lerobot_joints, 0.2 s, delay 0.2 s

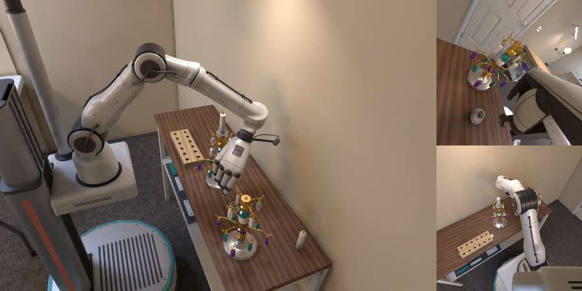R joints 13 37 89 -65 107 93, 512 -233 141, -22 7 -97, -67 -73 10, 27, tips 21 33 176, 21 101 178, 9 61 105, -14 57 94, -30 55 85. Torso joints 506. Base. Camera 170 -952 945, 30 74 -60, 93 -35 3
{"j1.pos": 13.3, "j2.pos": 36.8, "j3.pos": 89.2, "j4.pos": -64.6, "j5.pos": 106.6, "j6.pos": 92.5, "grip.pos": 20, "thumb_x.pos": 21.4, "thumb_y.pos": 32.9, "thumb_z.pos": 176.3, "index_x.pos": 21.4, "index_y.pos": 100.8, "index_z.pos": 177.9, "middle_x.pos": 8.6, "middle_y.pos": 61.2, "middle_z.pos": 105.2, "ring_x.pos": -14.1, "ring_y.pos": 57.1, "ring_z.pos": 93.9, "little_x.pos": -30.4, "little_y.pos": 55.2, "little_z.pos": 84.8, "t1.pos": 505.8, "forward.pos": 0.0, "left.pos": 0.0, "turn_left.pos": 0.0}

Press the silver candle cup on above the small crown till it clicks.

{"j1.pos": 15.6, "j2.pos": 47.3, "j3.pos": 79.1, "j4.pos": -58.6, "j5.pos": 107.8, "j6.pos": 97.8, "grip.pos": 19, "thumb_x.pos": 21.2, "thumb_y.pos": 33.0, "thumb_z.pos": 176.3, "index_x.pos": 21.0, "index_y.pos": 100.1, "index_z.pos": 177.8, "middle_x.pos": 8.5, "middle_y.pos": 61.1, "middle_z.pos": 105.0, "ring_x.pos": -14.5, "ring_y.pos": 57.6, "ring_z.pos": 93.6, "little_x.pos": -30.0, "little_y.pos": 55.2, "little_z.pos": 85.0, "t1.pos": 505.9, "forward.pos": -0.1, "left.pos": 0.1, "turn_left.pos": 0.0}
